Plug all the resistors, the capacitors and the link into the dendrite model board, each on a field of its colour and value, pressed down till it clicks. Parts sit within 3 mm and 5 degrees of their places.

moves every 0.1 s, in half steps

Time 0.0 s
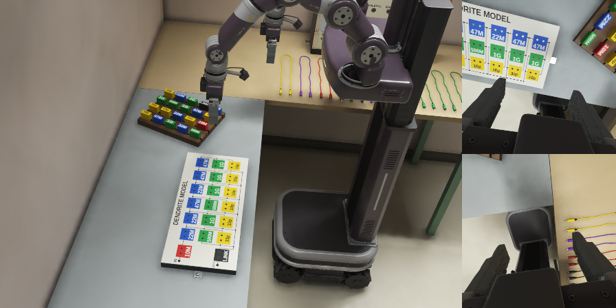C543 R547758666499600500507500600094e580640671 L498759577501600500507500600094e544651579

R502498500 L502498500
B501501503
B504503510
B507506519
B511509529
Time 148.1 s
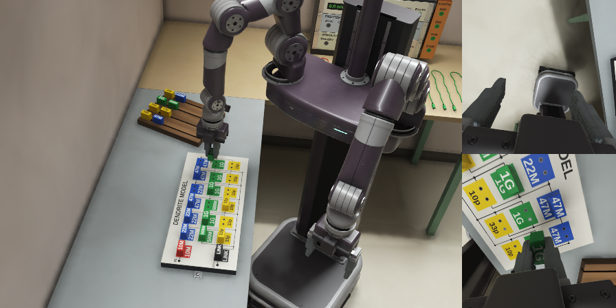C543 R495796565500600500404500527018e505670570 L568760434501600501420500561094e592652474

R513532447498466500500e468530435
R509542465500472502500e467538447
R503538486500484502500e473538468
R502526498498494500500
R500510502
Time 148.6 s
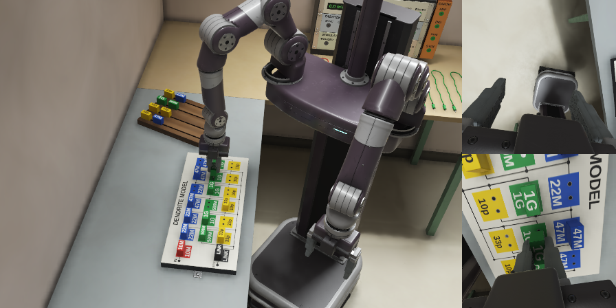C543 R497805558500600500401500510018e499678559 L568761434501600501420500561094e592652474

hold
hold
hold
hold
hold
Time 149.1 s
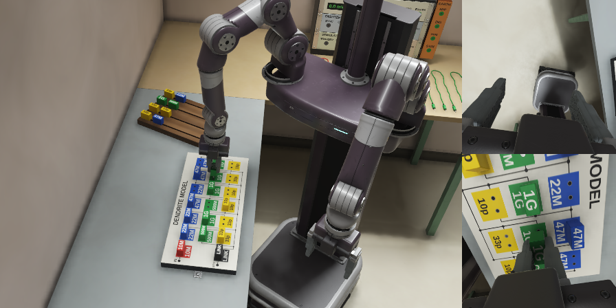C543 R497805559500600500401500510018e499678560 L568761434501600501420500561094e592652474

R500502502
R500506502
R500508502
R500508500
R500508500
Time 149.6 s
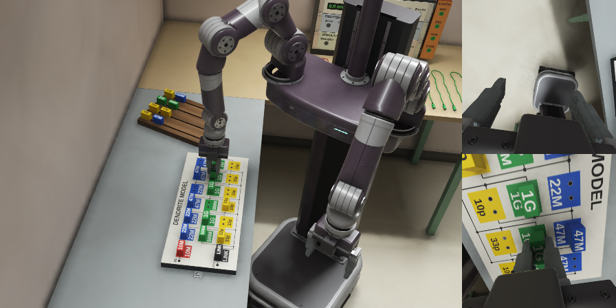C543 R497807559500600500401500510018e498680559 L568760434501600501420500561094e592652474

R500508502
R500512502
R500512500
R500512500
R500512500
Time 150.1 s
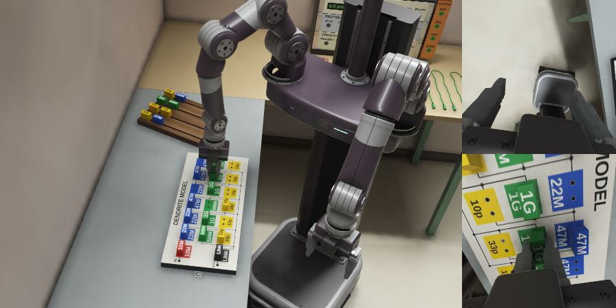C543 R497809559500600500401500511018e498683559 L568760434500600501420500561094e592652474

R500512500
R500516500
R500518500
R500522500
R500526500
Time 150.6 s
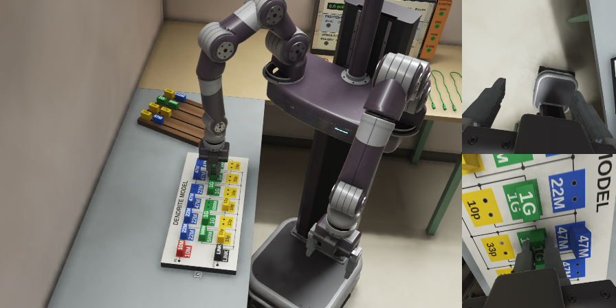C543 R497811559500600500401500511018e497684559 L568761434500600501420500561094e592652474

R500500500500500500500
hold
hold
L502498502
hold
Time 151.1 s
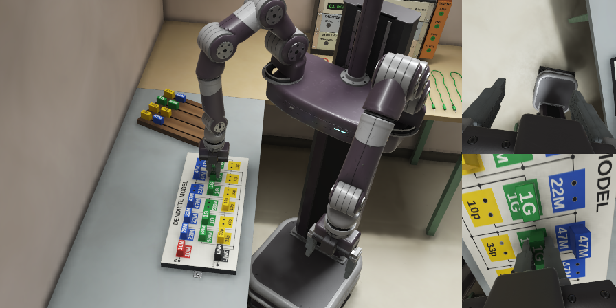C543 R497811559500600500401500511018e497684559 L568760434500600501420500561094e592652474

hold
R500498500
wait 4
R502498502
hold
hold
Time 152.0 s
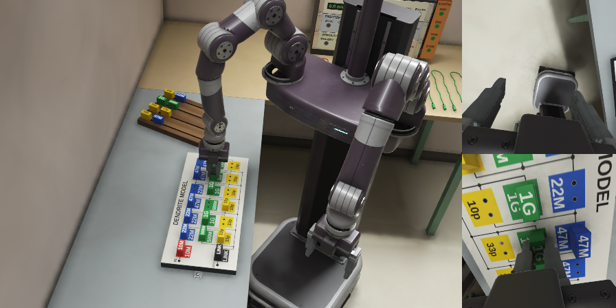C543 R497811559500600500401500511018e497684559 L568761434501600501420500561094e592652474

hold
R502498500500500500520
hold
hold
hold
R500494502
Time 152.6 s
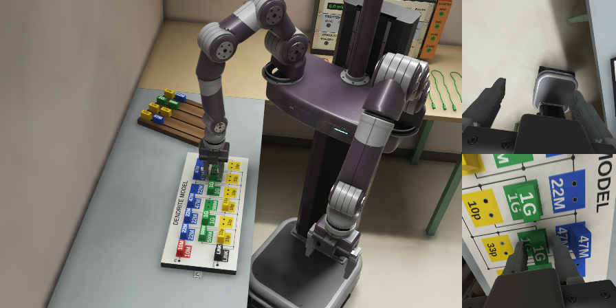C543 R497811559500600500401500511038e498684559 L568761434501600501420500561094e592652474

R500476502500504500500
R497460506500512500500
R488454517500524500500
R479458530500534500500e487460531 Le498502500
R470470541500538500500e473472539 Le498502500
